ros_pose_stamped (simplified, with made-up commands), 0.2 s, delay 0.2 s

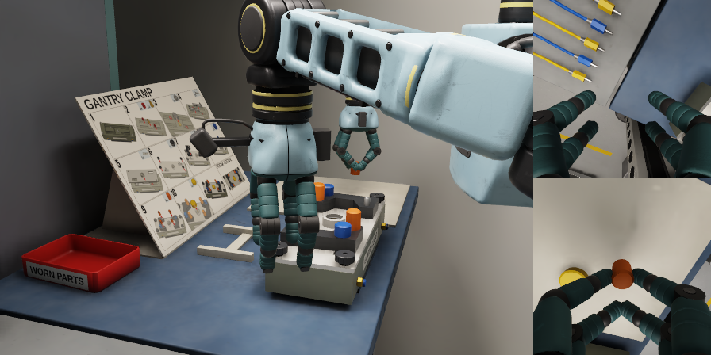R 286 -358 73, -2 6 -100, -97 -23 0, 14, tips 19 -15 129, 19 16 130, -19 4 126, -19 -5 126. L 328 316 149, 0 0 -100, 34 -94 0, 52, tips 18 34 131, 19 -34 131, -19 -34 131, -19 34 131. Base. Camera 225 847 370, 21 -94 -26, -98 -22 0
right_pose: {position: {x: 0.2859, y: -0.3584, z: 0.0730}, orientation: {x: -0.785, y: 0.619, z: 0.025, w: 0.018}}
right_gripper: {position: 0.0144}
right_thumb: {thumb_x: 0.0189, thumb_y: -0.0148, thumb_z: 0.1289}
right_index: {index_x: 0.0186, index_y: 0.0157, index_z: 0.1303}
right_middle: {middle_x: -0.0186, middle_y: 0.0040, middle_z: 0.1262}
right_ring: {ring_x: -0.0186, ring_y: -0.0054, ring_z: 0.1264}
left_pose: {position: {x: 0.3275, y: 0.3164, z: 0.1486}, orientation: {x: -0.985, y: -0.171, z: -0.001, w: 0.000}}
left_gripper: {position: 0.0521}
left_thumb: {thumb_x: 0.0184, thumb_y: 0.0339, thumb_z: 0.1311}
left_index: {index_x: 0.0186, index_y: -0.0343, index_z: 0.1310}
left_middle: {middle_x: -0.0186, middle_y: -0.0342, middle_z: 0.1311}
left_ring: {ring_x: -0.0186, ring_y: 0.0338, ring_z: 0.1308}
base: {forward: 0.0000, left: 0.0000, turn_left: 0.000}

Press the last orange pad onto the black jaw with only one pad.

right_pose: {position: {x: 0.3442, y: -0.2487, z: 0.0962}, orientation: {x: -0.785, y: 0.619, z: 0.031, w: 0.018}}
right_gripper: {position: 0.0000}
right_thumb: {thumb_x: 0.0188, thumb_y: 0.0126, thumb_z: 0.1132}
right_index: {index_x: 0.0186, index_y: -0.0272, index_z: 0.0983}
right_middle: {middle_x: -0.0186, middle_y: -0.0267, middle_z: 0.1013}
right_ring: {ring_x: -0.0186, ring_y: 0.0254, ring_z: 0.1024}
left_pose: {position: {x: 0.3279, y: 0.3165, z: 0.1484}, orientation: {x: -0.985, y: -0.171, z: 0.000, w: 0.000}}
left_gripper: {position: 0.0522}
left_thumb: {thumb_x: 0.0184, thumb_y: 0.0341, thumb_z: 0.1311}
left_index: {index_x: 0.0186, index_y: -0.0341, index_z: 0.1310}
left_ring: {ring_x: -0.0186, ring_y: 0.0348, ring_z: 0.1308}
base: {forward: 0.0001, left: 0.0000, turn_left: 0.000}
